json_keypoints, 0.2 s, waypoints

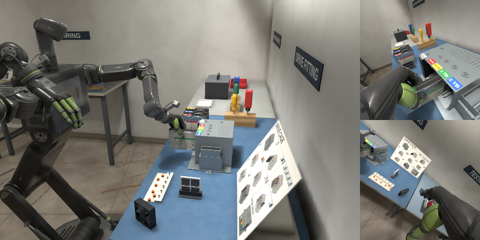R 310 -368 379, 0 0 -100, 100 0 0, 96, tips 15 -12 123, 21 106 124, 4 106 125, -13 107 122, -28 104 102. L 577 128 133, 44 1 -90, -11 -99 -7, 14, tips 16 -32 124, 22 -62 126, 4 -60 125, -12 -58 122, -28 -56 109. Base. Camera 828 -1040 676, -21 91 -37, 98 21 -3
{"right": {"points": [310.5, -367.9, 499.3, 252.4, -367.6, 379.4, 368.4, -367.6, 379.2], "thumb": [14.9, -12.0, 123.1], "index": [21.1, 105.6, 124.2], "middle": [3.9, 106.3, 125.3], "ring": [-12.5, 106.7, 121.6], "little": [-28.2, 104.3, 102.2]}, "left": {"points": [524.5, 126.2, 241.3, 575.0, 111.0, 132.2, 578.8, 144.6, 134.5], "thumb": [15.6, -31.8, 124.0], "index": [21.9, -61.5, 125.6], "middle": [3.5, -60.1, 125.0], "ring": [-12.4, -58.0, 121.6], "little": [-27.6, -56.5, 109.3]}, "base": [0.0, 0.0, 0.000]}

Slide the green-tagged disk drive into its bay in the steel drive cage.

{"right": {"points": [310.7, -368.3, 499.1, 252.7, -368.2, 379.2, 368.7, -368.2, 379.1]}, "left": {"points": [547.0, 126.7, 240.7, 600.0, 117.5, 133.0, 602.4, 138.0, 134.4], "thumb": [15.8, -63.9, 110.0], "index": [19.9, -42.2, 117.5], "middle": [4.1, -51.8, 121.3], "ring": [-11.8, -54.0, 119.9], "little": [-27.1, -55.6, 109.1]}, "base": [0.0, 0.4, 0.000]}
